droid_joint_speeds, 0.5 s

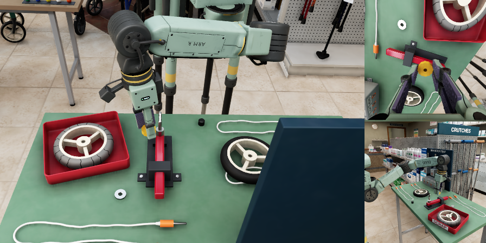R joints -1 114 81 81 68 109 2, 623 -339 133, 0 13 -99, -100 -7 -1, 33. Torso joints 569. Camera 1174 -445 670, -69 24 -68, 28 96 6

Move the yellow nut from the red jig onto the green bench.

[-0.24, 0.01, 0.06, -0.13, -0.02, -0.10, -0.60, 0.81, 0.000]
